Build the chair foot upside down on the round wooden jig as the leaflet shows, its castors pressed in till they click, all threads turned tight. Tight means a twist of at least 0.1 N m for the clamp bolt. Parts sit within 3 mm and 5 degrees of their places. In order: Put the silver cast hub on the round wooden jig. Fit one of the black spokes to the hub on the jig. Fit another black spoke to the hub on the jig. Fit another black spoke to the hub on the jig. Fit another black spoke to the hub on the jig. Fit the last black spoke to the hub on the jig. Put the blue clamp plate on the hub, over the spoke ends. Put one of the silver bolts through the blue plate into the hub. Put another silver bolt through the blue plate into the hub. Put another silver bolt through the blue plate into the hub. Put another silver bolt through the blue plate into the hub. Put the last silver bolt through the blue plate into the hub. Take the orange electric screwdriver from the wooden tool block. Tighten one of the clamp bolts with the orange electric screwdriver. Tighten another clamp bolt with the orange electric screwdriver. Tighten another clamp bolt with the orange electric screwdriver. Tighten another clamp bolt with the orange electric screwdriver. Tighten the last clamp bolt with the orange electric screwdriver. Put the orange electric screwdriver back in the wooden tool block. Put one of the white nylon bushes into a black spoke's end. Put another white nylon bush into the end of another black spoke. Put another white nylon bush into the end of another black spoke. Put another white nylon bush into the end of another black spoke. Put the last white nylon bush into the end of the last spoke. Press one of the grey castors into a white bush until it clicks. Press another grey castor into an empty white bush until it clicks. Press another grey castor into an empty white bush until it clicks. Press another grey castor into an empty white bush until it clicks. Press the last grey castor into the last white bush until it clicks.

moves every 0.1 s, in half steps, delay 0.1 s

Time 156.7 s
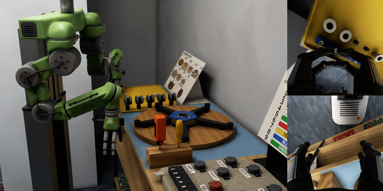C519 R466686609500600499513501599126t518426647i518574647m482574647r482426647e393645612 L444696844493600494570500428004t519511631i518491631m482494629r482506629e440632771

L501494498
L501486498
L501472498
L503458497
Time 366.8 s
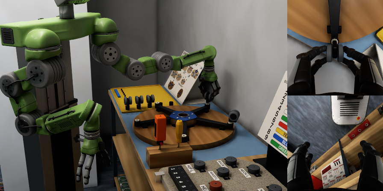C519 R452687557500600500547500588126t518426647i518574647m482574647r482426647e385647586 L593670745507599511424498565037t518525646i518472646m482473646r482526646e523611701

L495528497m500528490r500472490
L497524497t501480493i500528490r500471489
L497518497
L495514497
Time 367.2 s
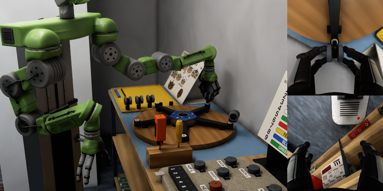C519 R452687557500600500547500588126t518426647i518574647m482574647r482426647e385647586 L593670745506599511424498565037t518525646i518472646m482473646r482526646e523611701

L495510497
L495504497
L495500497
L495498497
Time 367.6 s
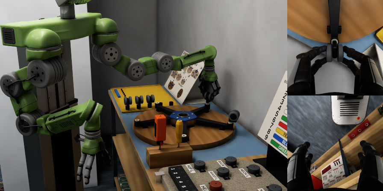C519 R453687558500600499547501588126t518426647i518574647m482574647r482426647e385647586 L593670745506599510424498565037t518525646i518472646m482473646r482526646e522611701

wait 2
Lt500490497i500515496m500515496r500485496
L497496497t500501500i500501500m500501500r500499500
Li500499500m500499500r500501500
L497494497t500501500i500499500m500499500r500501500
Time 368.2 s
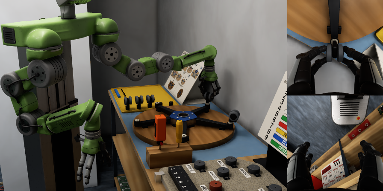C519 R453687558500600500547501588126t518426647i518574647m482574647r482426647e385647586 L593670745506599510424498565039t518526646i518471646m482472646r482527646e522611701

L497480497t500501500i500499500m500498500r500501500
L497464497t500502500i500498500m500498500r500502500
L496454499
L496458499t500502500i500499500r500502500
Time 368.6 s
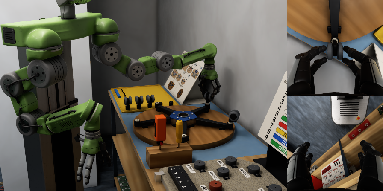C519 R453687558500600500547501588126t518426647i518574647m482574647r482426647e385647586 L593666745506599510424498565043t518528646i518470646m482470646r482529647e522609700

L496472499t500502500r500502500
L496490499
hold
hold
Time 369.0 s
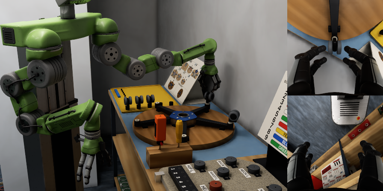C519 R453687557500600500547501588126t518426647i518574647m482574647r482426647e385647586 L593660745506599510424498565046t518531646i518469646m482469646r482531647e522605701

R498496499e500498500 L498494499e500500500
R496486499e500488500 L496484499e500490500
R496472499e501476498 L496468499e500476500
R498458499e502464499 L496456499t500501500e500464500
